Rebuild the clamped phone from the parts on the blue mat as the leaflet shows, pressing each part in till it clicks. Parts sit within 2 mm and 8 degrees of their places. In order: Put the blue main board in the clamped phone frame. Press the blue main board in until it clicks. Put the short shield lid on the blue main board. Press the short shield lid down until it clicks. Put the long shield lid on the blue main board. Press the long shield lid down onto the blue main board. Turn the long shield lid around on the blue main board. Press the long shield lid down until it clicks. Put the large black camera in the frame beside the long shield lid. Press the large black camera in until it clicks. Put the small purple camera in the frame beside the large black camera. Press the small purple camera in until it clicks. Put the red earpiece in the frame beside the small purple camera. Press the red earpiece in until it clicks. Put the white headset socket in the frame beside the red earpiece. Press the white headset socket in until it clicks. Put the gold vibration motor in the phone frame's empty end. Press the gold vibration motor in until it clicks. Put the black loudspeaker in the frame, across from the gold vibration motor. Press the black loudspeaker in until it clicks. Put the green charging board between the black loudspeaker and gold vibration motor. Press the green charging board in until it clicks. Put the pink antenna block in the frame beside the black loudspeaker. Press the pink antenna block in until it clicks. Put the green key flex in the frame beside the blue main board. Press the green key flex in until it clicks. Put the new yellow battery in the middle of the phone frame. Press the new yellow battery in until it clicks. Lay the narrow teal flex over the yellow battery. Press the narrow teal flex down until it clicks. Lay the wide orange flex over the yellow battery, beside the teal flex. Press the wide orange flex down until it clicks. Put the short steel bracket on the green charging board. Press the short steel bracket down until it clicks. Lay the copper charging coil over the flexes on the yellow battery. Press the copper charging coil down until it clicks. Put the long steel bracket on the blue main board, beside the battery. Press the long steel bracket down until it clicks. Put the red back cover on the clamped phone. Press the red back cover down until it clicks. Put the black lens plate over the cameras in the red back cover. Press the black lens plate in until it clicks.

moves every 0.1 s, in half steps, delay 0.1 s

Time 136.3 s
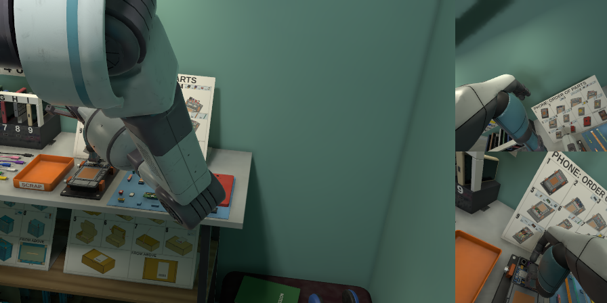C526 R412673582500600500522500598000t524545633i527571636m509555582e486635473 L411554591501600500497500400119t522514652i530370654m506370654e316555529

R500502500
hold
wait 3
Rt500502499i500498499
Rt500500501i500499500
Rt500499500i500501500
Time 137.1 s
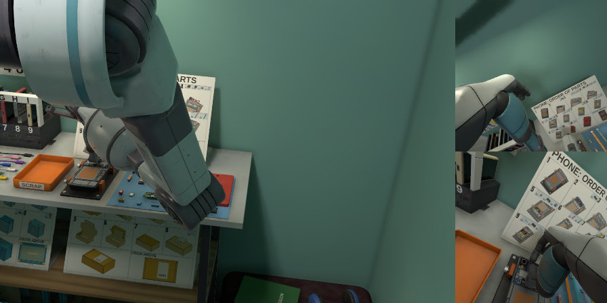C526 R412673582500600500522500598000t524545633i527571636m509555582e486635473 L411554591501600500497500400119t522514652i530370654m506370654e316555529

hold
Rt500498500i500502500
Rt500498500i500502500
hold
hold
